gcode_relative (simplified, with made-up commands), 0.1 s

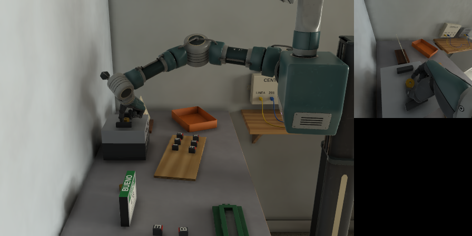R 665 -176 145, 35 -21 -91, -53 -85 0, 18, tips 15 24 124, 15 71 125, 6 43 74, -10 40 66, -21 39 59. Base. Camera 273 1168 690, 13 -92 -37, -99 -14 -1

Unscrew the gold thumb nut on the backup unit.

G91 G1 X0.0 Y0.0 Z0.0 A0.0 B0.0 C0.0 S22.7
